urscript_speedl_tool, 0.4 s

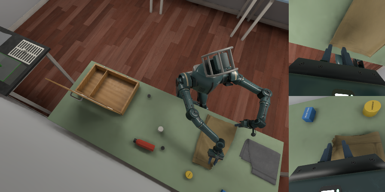R 540 1378 -4, -16 72 -68, -96 4 26, 32. L 834 1381 307, -26 96 12, -95 -28 16, 30. Base. Camera 2235, -1 91 40, 100 1 0

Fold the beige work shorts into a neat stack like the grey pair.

speedl(in_tool([0.010, 0.046, -0.124, 0.20, -0.16, -0.26]), a=5) # right
rq_move(156) # right
speedl(in_tool([0.026, 0.025, -0.102, 0.08, 0.16, -0.28]), a=5) # left
rq_move(164) # left
set_base([0.000, 0.000, 0.000])
